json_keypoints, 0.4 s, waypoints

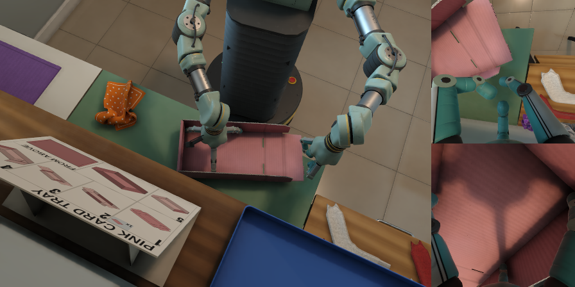R 644 -56 8, 1 1 -100, -96 -28 -1, 142, tips 0 -107 129, 93 53 131, -93 54 131. L 661 261 129, 8 -15 -99, -33 93 -17, 9, tips 0 0 147, 16 -10 109, -16 -9 108. Base. Camera 1122 56 1191, -38 -8 -92, -28 96 3
{"right": {"points": [642.9, -57.2, 127.8, 721.4, -32.9, 8.5, 565.8, -78.3, 7.0], "thumb": [0.0, -107.0, 128.8], "index": [93.1, 53.4, 130.8], "middle": [-92.7, 53.8, 130.7]}, "left": {"points": [651.2, 279.4, 247.6, 656.3, 275.1, 126.9, 666.1, 247.9, 131.8], "thumb": [0.0, 0.3, 146.8], "index": [16.3, -9.8, 108.7], "middle": [-16.2, -9.2, 108.0]}, "base": [0.0, 0.0, 0.000]}

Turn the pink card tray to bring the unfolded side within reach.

{"right": {"points": [648.8, -70.8, 126.2, 720.9, -34.4, 6.0, 575.3, -105.8, 6.5], "thumb": [0.0, -108.0, 128.2], "index": [93.9, 53.9, 130.1], "middle": [-93.8, 55.4, 129.0]}, "left": {"points": [651.1, 279.5, 247.6, 656.1, 275.4, 126.8, 666.1, 247.7, 131.9], "thumb": [0.0, 0.9, 146.9], "index": [16.4, -9.8, 109.5], "middle": [-16.0, -9.2, 108.1]}}
